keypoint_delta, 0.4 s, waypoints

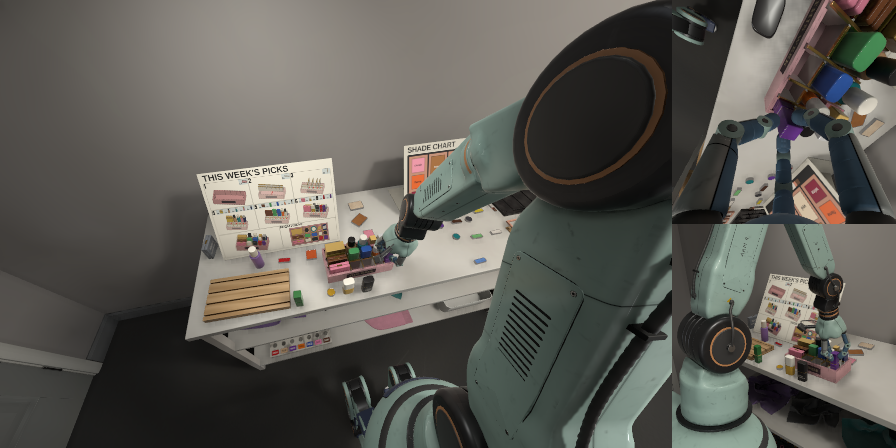R 170 593 378, -4 98 22, -19 -22 96, 20, tips 0 -14 146, 17 9 148, -18 9 148. Base. Camera 693, 0 77 64, 100 0 0

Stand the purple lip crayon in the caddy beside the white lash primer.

R500516499499500506501502497t500499500i497500499m503499499
